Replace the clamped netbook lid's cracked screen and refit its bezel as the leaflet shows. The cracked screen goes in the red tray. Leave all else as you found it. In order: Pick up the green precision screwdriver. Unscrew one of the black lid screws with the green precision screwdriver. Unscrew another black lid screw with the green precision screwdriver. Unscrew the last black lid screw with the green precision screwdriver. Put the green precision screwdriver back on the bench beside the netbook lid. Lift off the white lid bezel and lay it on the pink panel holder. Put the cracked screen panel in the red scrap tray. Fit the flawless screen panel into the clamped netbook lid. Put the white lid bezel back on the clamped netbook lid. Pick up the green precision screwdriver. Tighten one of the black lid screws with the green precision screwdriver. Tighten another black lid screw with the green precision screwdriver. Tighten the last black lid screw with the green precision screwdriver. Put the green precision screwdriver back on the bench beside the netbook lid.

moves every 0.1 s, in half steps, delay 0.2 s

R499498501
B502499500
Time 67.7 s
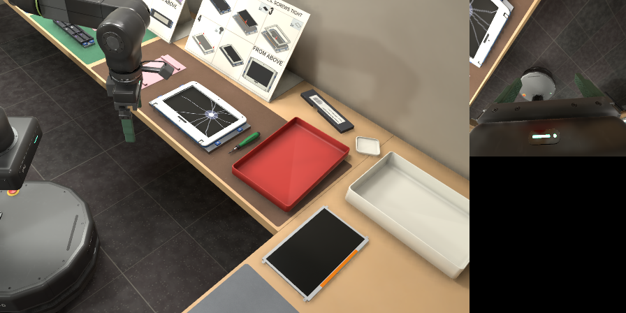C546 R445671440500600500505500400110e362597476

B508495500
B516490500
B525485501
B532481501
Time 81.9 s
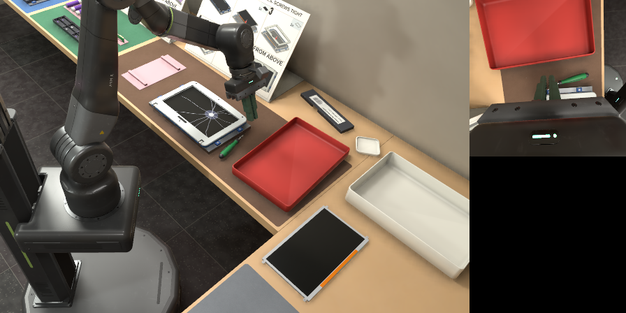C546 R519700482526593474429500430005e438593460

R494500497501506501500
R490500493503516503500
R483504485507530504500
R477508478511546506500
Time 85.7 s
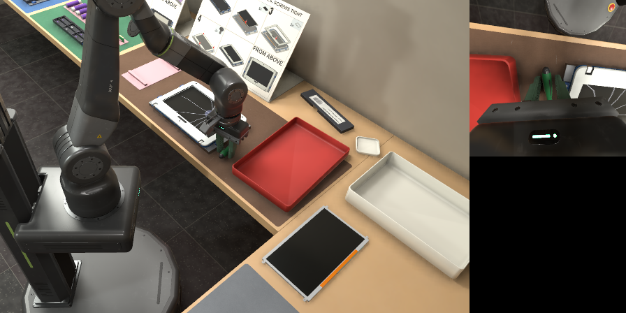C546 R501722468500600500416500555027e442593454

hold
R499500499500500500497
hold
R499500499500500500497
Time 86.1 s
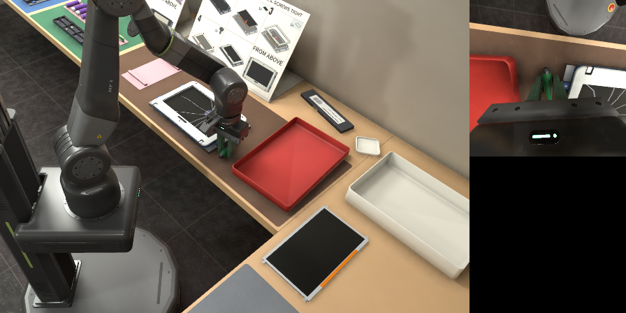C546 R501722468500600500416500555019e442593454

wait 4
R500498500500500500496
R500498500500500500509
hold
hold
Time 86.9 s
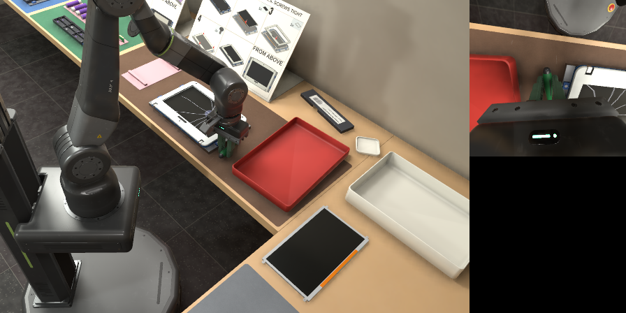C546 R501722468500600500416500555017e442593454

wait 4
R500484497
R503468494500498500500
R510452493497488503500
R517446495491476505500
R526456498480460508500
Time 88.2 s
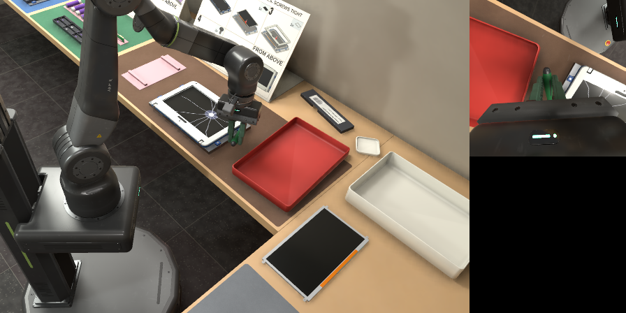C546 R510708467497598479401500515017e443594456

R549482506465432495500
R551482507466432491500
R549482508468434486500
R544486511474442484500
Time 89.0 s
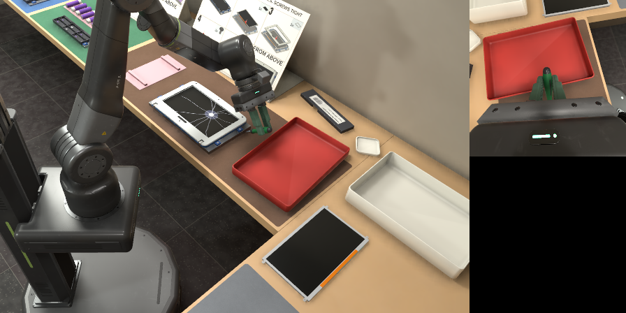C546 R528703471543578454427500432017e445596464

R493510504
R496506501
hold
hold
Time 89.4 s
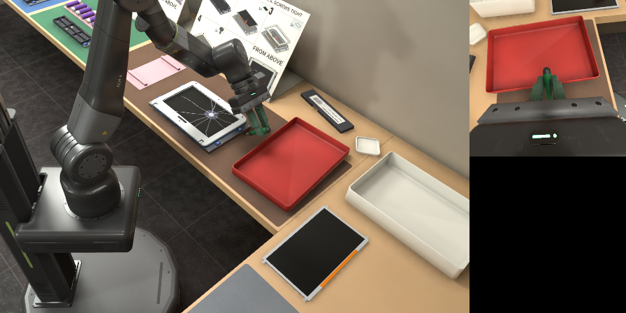C546 R527706473545576454429500430017e445597466

hold
R496498501
R491500505
R488498508
R487494510
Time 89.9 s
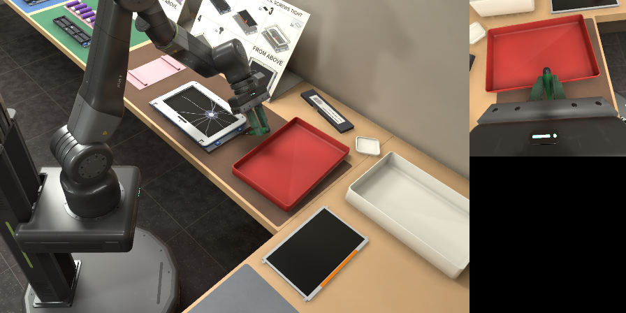C546 R527706474545577454429500430017e445597467

R487490510
R487488510501500501500
R487486510508500506500
R487486510514500512500
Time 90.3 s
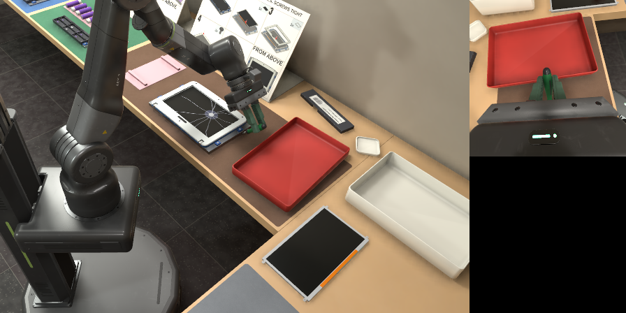C546 R524704477545577454429500430018e443596467

R488488508514500515500
R491492508511500512500
R496494504
hold
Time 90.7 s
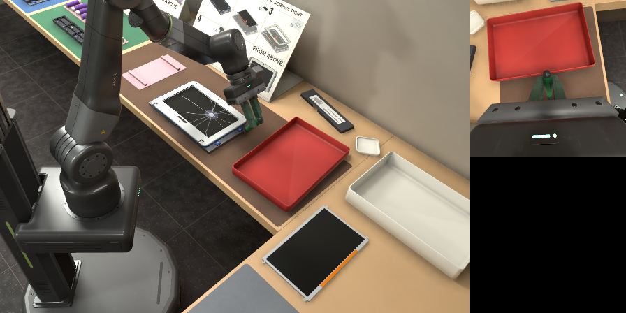C546 R522702479538584462429500430018e440595463

hold
hold
R496498501504500504500
R491496505508500509500
R488492508514500512500
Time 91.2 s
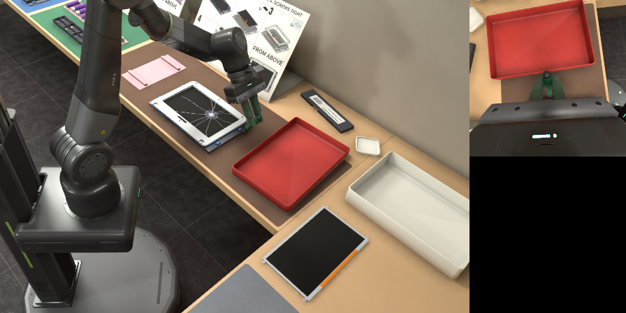C546 R521702479536586463429500430018e440594463

R486490511518500516500
R484490512519500520500
R483492514519500520500
R484494515518500519500
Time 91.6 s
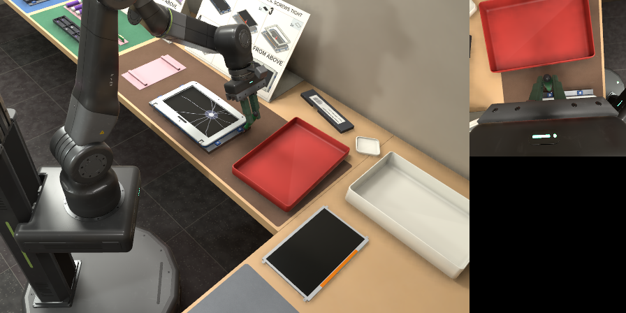C546 R519700482526593474429500430018e438593460

R484494515519500518500
R484494515521500519500
R483494516521500519500
R483496514518500519500
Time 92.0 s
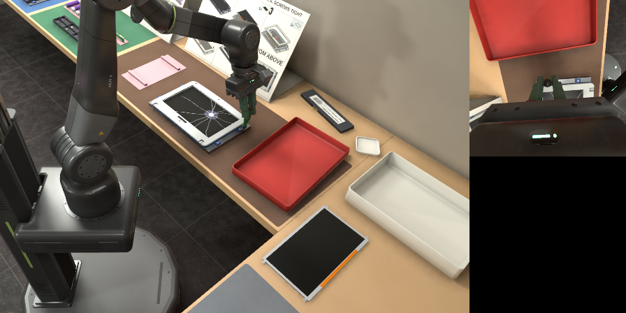C546 R516699485514598486429500430018e438593458

R484500512515500516500
R490504507510500510500
R494508503504500504500
R497506500501500501500
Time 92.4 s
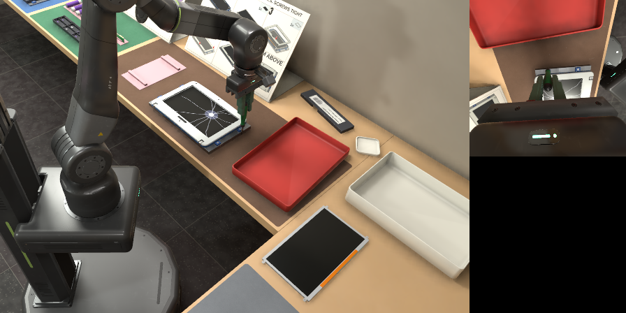C546 R512699488501600499429500430018e439593457

R499508499
hold
hold
hold
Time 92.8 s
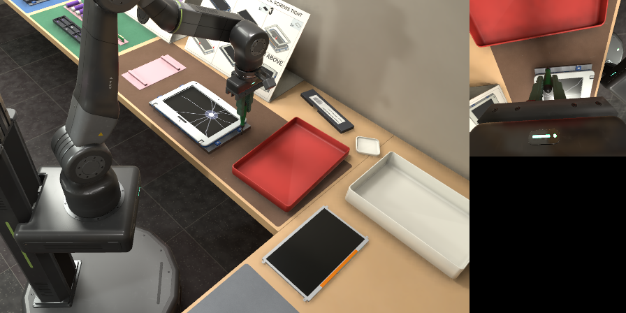C546 R512700489500600500429500430018e440593457

R500504497
R500508497
R500516497
R500522497
R500526497
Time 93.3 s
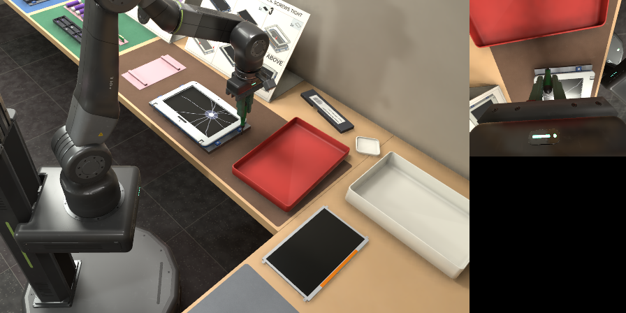C546 R512701488500600500429500430018e440593457

R500526497
R499522499
R499520499
R499514499
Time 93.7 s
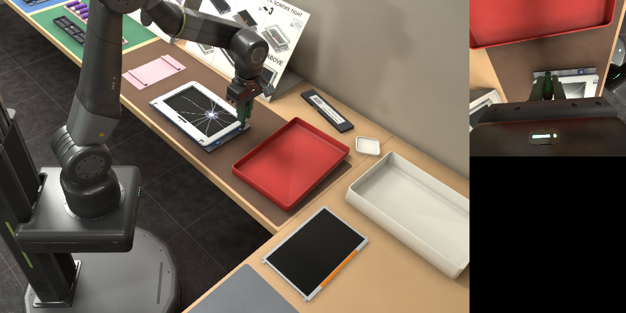C546 R513706488500600500429500430018e443594459

R499508499
hold
hold
hold
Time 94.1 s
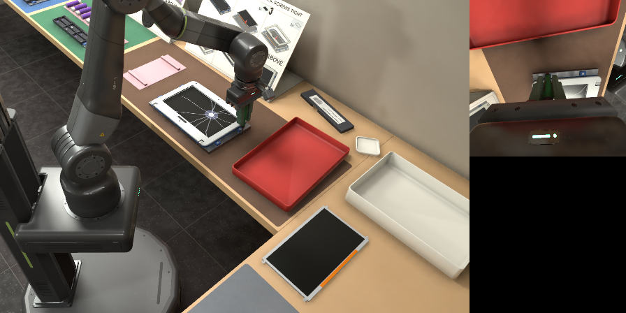C546 R513708488500600500429500430018e444595460

R499504499
R497506500
R497512500
R499518499
R500520500
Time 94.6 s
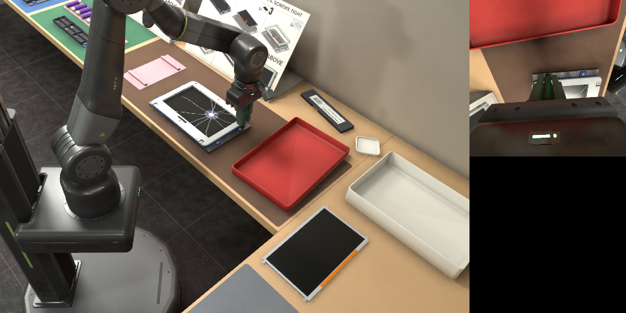C546 R512709488500600500429500430018e444595460

R500516500
R499512499
R499512499
hold
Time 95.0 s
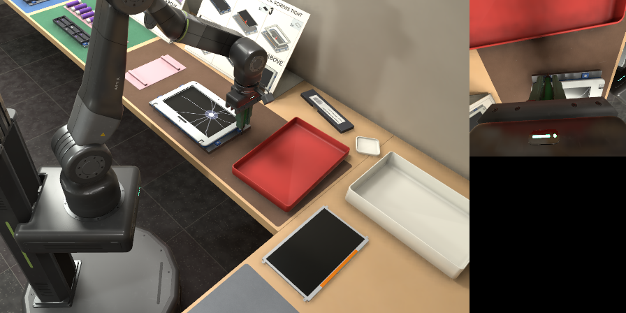C546 R512712488500600500429500430018e445596461

hold
R499512499500500500490
hold
hold
hold
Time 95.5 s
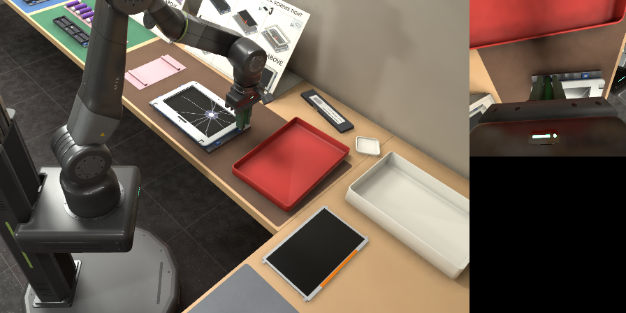C546 R512712488501600500429501430018e445596461

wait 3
R500504500
R499494499
R499472499
R499452501500504500500
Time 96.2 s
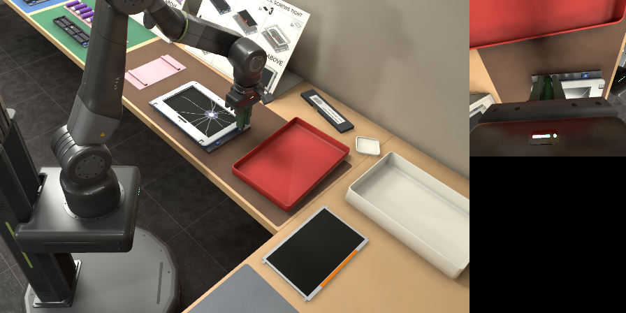C546 R512712488500600500429500430017e445596461

R500450506500518500500
R500460511500536500500
R499474520500564500500
R498486527500588500500
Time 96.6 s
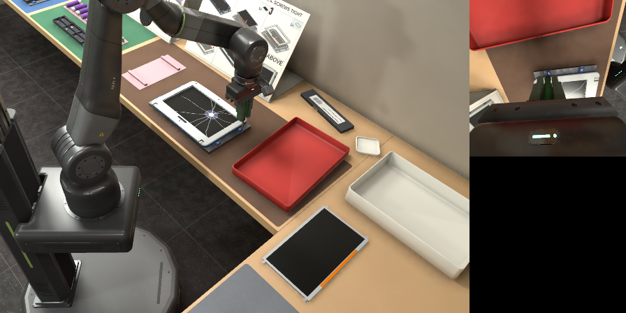C546 R512704489500600500425500434017e442594458

R499492531500600500500
R499494531500602500500
R498496530500598500500
R498500527500590500500
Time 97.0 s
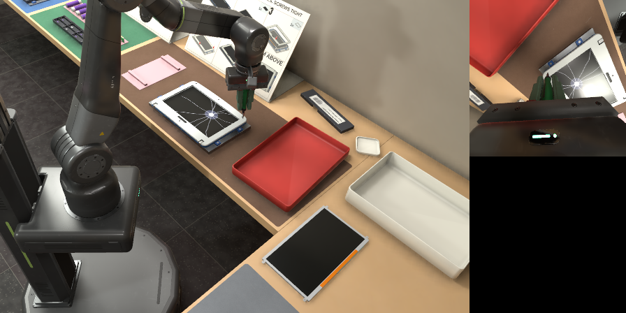C546 R512700496500600499400500500017e441594461

R498506521500566500500
R498510513500540500500
R498510504500520500500
R499508499
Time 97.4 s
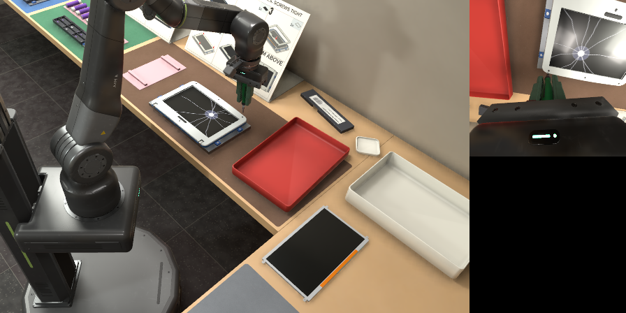C546 R512701501499600499417500556017e443595464

hold
R499500499
hold
hold
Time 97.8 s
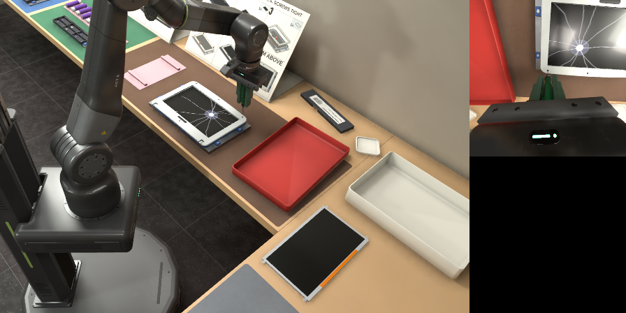C546 R512702502499600499420500560017e443596464

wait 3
R499506499
R499514499
R499518499
R497516497
hold
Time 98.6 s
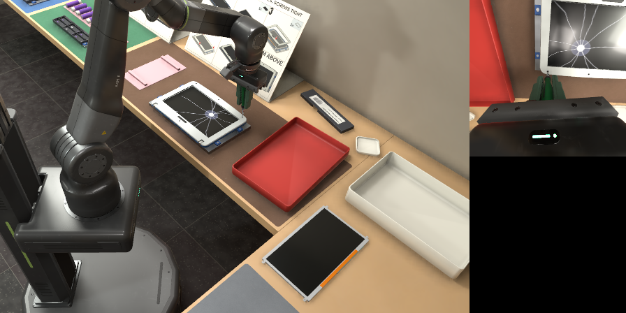C546 R512705502499600499420500560017e444596465

hold
hold
R500510497499450501500
R500512497499400501500
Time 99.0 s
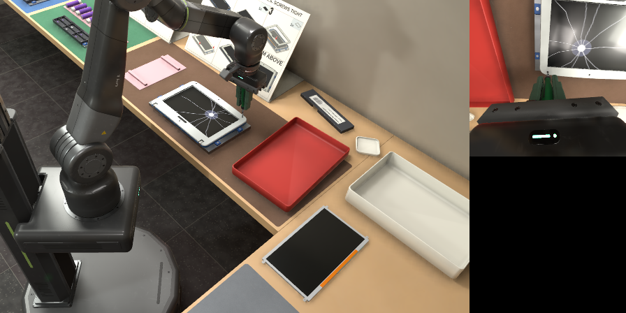C546 R512705502500600500420500560017e444596465

R500512497500384500500
R500512497500382500500
R499512499499382499500
R499512499499384499500
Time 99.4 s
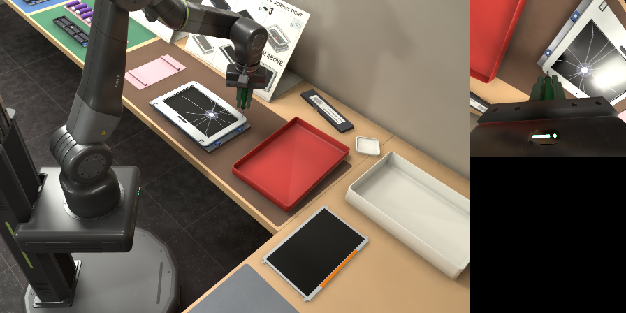C546 R512705502500600499400500493017e444596465

R499512499500384500500
R501512499499382501500
R500512500499382501500
R500512500500382500500
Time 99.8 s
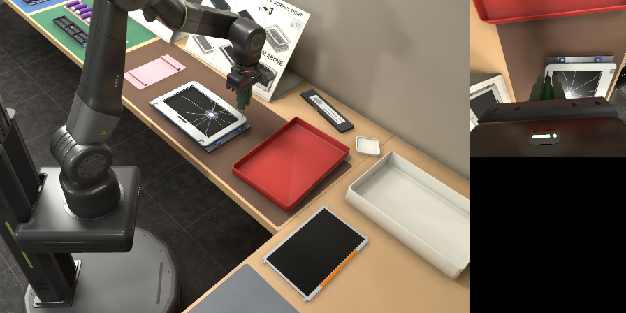C546 R512705502501600500452500412017e444596465

R500512500500382500500
R500512500500382500500
R499512499500382500500
R499512499501392499500
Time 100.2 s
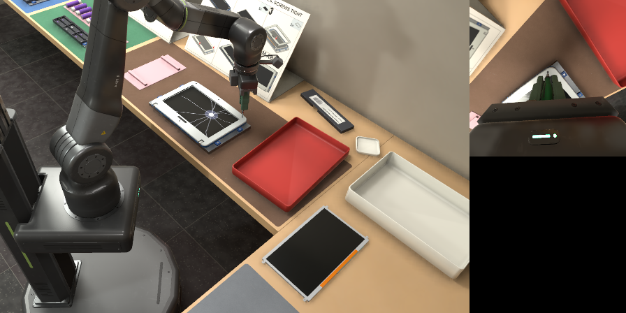C546 R512705502501600501539500408017e444596465

R499512499500434500500
R500512500500476500500
hold
hold
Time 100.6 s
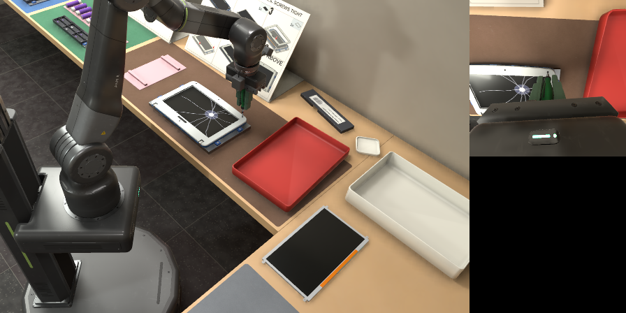C546 R512705502501600501580500440017e444596464

R499512499500450500500
R497512500500400500500
R497512500500384500500
R499512499500384500500
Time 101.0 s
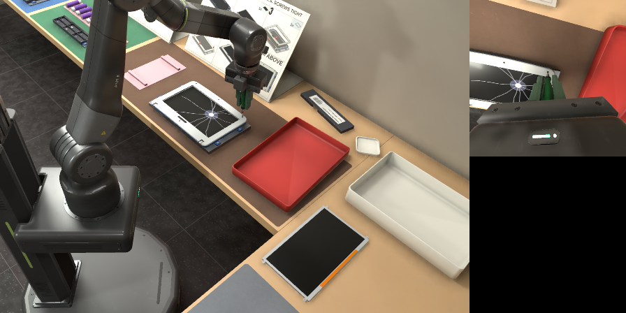C546 R512705502501600501596500473017e444596464

R497512497500384500500
R497512497500382500500
R497512497500382500500
R497512497500382500500
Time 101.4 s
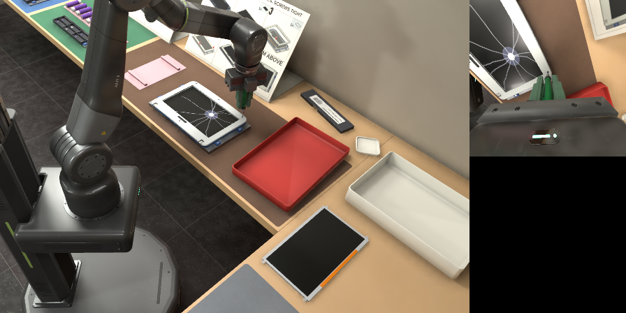C546 R512705502500600501581499558017e444596464

R497512497499382501500
R497512497499382501500
R497512497500382500500
R497512497500392500500
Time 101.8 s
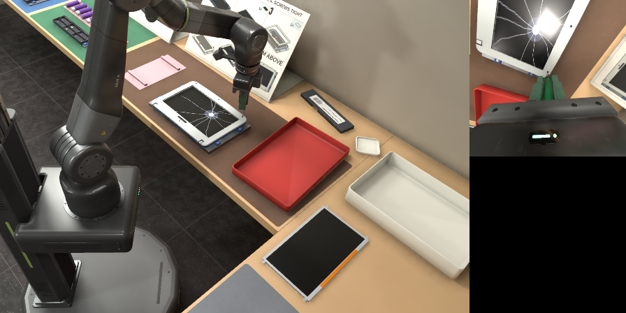C546 R512705502499600500505500600017e444596465

R499512499499432501500
hold
hold
hold
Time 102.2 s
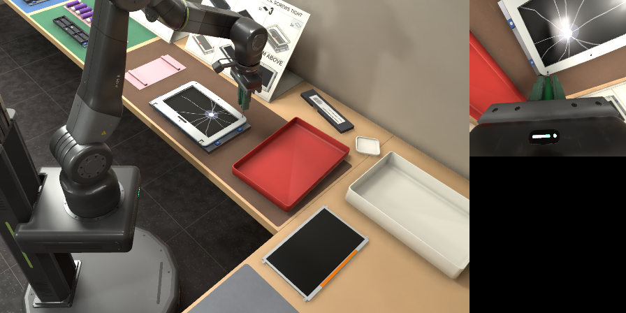C546 R512705502499600499454500589017e444596465

R497502497501504501500
R497494497501518501500
R499494499500556500500
R499494499500594500500
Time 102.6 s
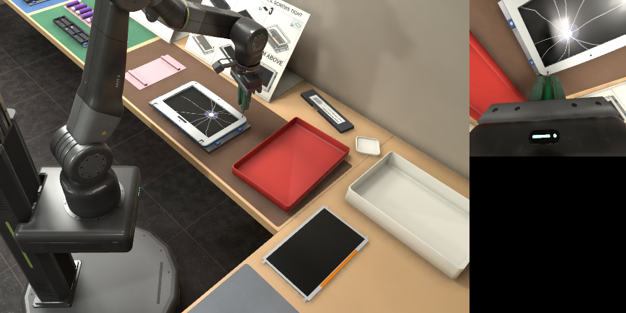C546 R512705502499600500460499592017e444596465

R499498499500610500500
R499498499500614500500
R499498499500614500500
R499498499500612500500
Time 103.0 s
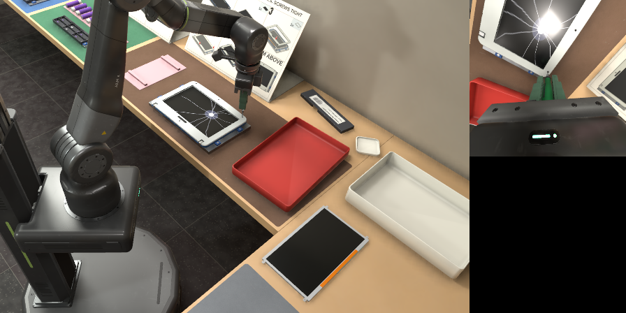C546 R512704502499600501537500593017e444596464

R500500500500612500500
R500500500500614500500
R499500499501614501500
R499498499501614501500
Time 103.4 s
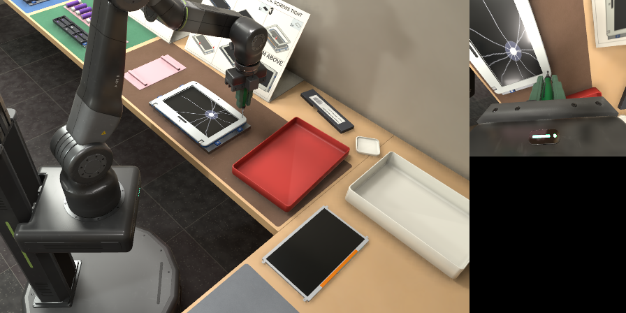C546 R512704502500600501595499531017e443596464

R500498497499614501500
R500498497500612500500
R499500499500612500500
R499498499500614500500
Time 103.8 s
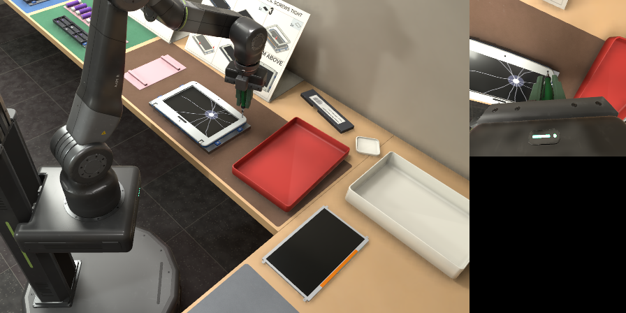C546 R512704502501600501585500447017e443596464

R500498500500614500500
R499498499501614501500
R499500499501614501500
R500500497500614500500
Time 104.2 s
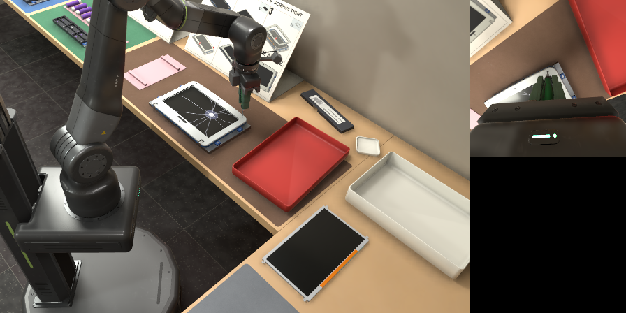C546 R512704502501600500524500403017e443596464

R497498497500614500500
R497498497500614500500
R497498497500612500500
R499500499500612500500
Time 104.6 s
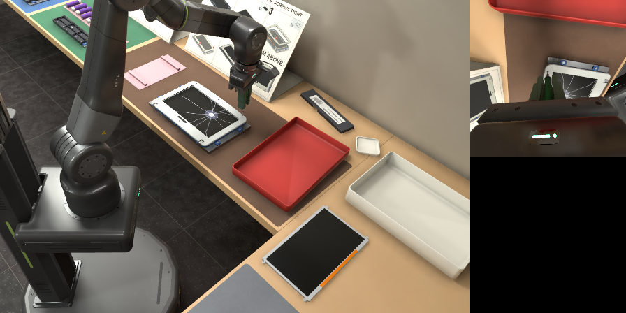C546 R512704502501600499432500427017e443596464

R499498499500614500500
R499498499500614500500
R497498497500614500500
R497500497500606500500
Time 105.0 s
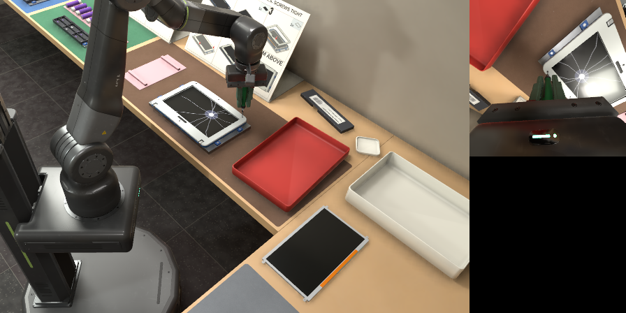C546 R512704502500600499400500506017e444596465

R499506499500572500500
R499512499500536500500
R499510499
R499510499500504500500
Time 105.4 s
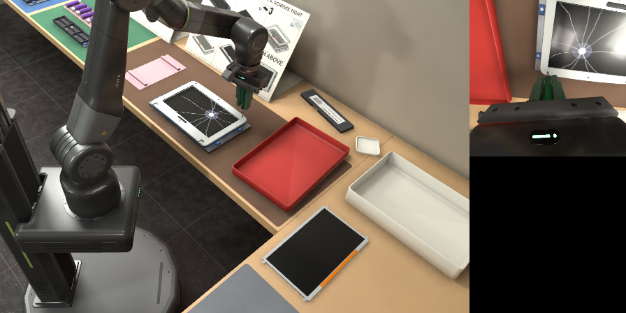C546 R512705501499600499419500558017e444596465

hold
hold
R499510499500448500500
R500510497500398500500
